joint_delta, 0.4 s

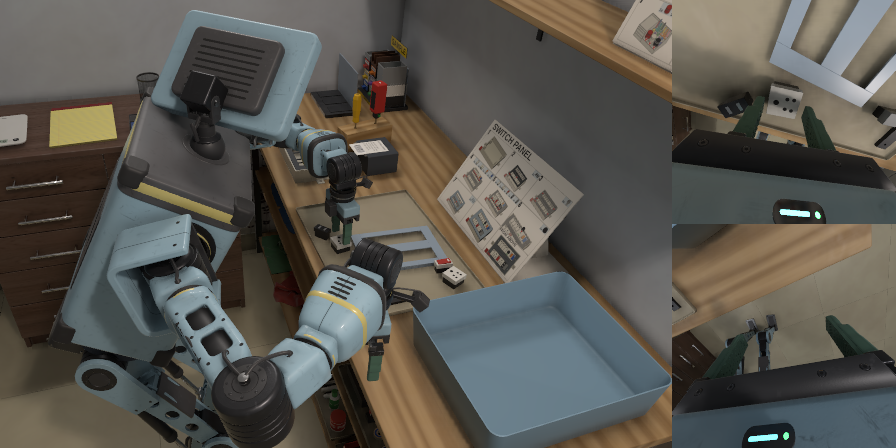R joints 132 72 -92 124 -80 97 -127, 401 -335 193, 0 0 -100, 0 -100 0, 110. L joints 95 48 -74 119 76 -96 87, 434 203 57, 1 0 -100, 32 -95 0, 53. Torso joints 396. Base. Camera 210 -1068 1027, 13 80 -59, 99 -13 4

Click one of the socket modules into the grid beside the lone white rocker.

L481500490491477518492500 B500500500
